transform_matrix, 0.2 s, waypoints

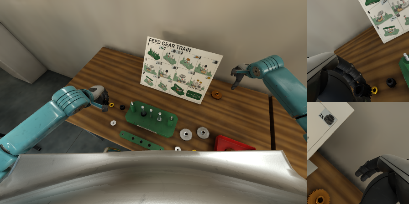R 515 -439 173, -1 0 -100, 92 -38 -1, 83, tips 15 -2 124, 24 96 126, 6 96 126. L 382 224 183, 0 0 -100, -100 -1 0, 21, tips 15 -27 124, 24 -63 125, 6 -63 126. Base. Camera 86 -4 696, 50 -1 -87, -1 -100 0
right matrix: 0.381 0.925 -0.005 0.515 0.925 -0.381 0.001 -0.439 -0.001 -0.005 -1.000 0.173; gripper: 0.083; thumb: 0.015 -0.002 0.124; index: 0.024 0.096 0.126; middle: 0.006 0.096 0.126
left matrix: 0.008 -1.000 0.001 0.382 -1.000 -0.008 0.002 0.224 -0.002 -0.001 -1.000 0.183; gripper: 0.021; thumb: 0.015 -0.027 0.124; index: 0.024 -0.063 0.125; middle: 0.006 -0.063 0.126
base: 0.000 0.000 0.000

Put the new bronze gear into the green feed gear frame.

right matrix: 0.381 0.925 -0.003 0.514 0.925 -0.381 0.000 -0.437 -0.001 -0.003 -1.000 0.174; thumb: 0.015 -0.003 0.124
left matrix: 0.009 -1.000 0.004 0.382 -1.000 -0.009 0.002 0.225 -0.002 -0.004 -1.000 0.182; gripper: 0.007; thumb: 0.017 -0.044 0.119; index: 0.022 -0.051 0.121; middle: 0.006 -0.058 0.124
base: 0.004 -0.010 0.027
